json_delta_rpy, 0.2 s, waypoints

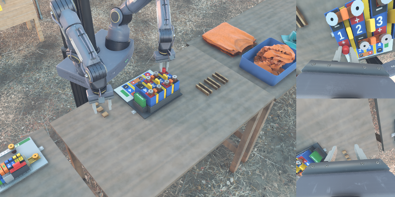R 371 -434 216, 0 0 -100, -66 -75 0, 57. L 450 34 142, 0 0 -100, -71 -71 0, 23. Base. Camera 992 -1107 1213, -34 60 -72, 87 49 0

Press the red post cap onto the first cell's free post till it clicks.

{"right": {"position": {"x": -0.1, "y": 0.0, "z": 0.0}}, "left": {"position": {"x": -0.1, "y": -0.3, "z": -3.0}, "grip": 0.00}}
